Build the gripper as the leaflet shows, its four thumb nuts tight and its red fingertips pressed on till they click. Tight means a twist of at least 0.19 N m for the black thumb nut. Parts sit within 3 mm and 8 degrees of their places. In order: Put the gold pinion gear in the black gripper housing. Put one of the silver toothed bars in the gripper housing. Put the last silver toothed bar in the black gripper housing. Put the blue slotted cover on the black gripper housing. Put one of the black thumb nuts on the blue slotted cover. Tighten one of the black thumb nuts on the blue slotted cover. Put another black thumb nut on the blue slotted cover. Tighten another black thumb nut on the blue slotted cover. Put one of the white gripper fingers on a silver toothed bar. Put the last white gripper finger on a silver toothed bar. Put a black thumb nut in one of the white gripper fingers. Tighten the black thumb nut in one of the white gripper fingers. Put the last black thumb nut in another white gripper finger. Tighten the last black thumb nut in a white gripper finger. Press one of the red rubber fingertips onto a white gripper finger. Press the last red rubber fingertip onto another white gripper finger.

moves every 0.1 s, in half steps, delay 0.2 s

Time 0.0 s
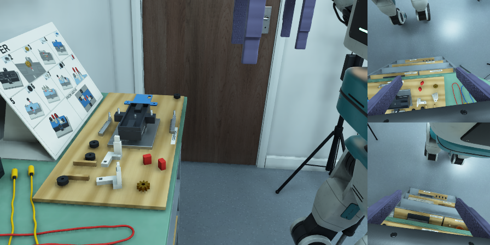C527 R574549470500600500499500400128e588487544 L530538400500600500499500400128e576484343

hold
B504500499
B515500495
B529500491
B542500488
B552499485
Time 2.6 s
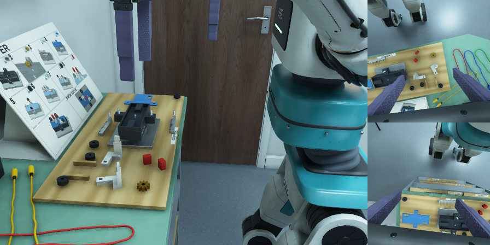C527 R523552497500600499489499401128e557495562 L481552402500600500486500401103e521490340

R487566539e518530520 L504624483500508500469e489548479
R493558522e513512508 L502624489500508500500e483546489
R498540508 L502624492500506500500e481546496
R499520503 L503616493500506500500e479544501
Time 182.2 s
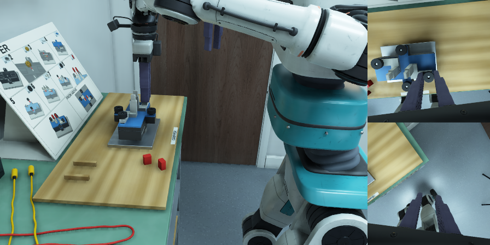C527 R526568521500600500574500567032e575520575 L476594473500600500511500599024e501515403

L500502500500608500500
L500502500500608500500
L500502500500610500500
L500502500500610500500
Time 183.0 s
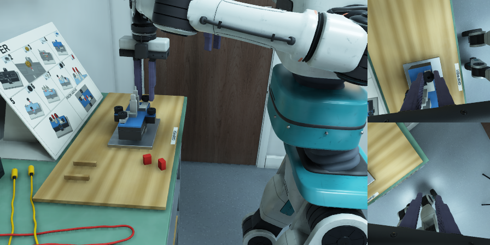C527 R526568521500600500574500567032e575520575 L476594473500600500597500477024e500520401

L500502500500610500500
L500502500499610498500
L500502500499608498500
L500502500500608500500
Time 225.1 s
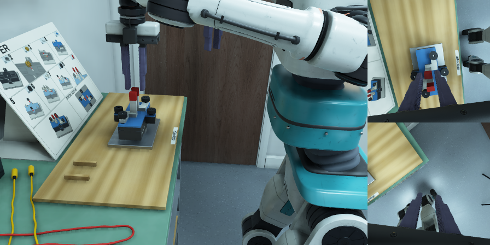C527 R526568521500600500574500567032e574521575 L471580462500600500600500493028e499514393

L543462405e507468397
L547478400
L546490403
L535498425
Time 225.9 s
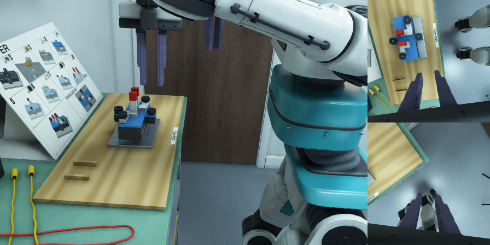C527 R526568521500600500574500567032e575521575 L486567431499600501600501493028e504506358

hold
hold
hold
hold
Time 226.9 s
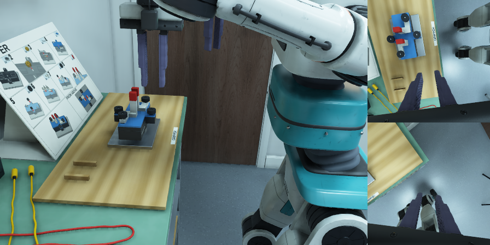C527 R526568521500600500574500567032e575521575 L486567430500600500600500493028e504506357

done
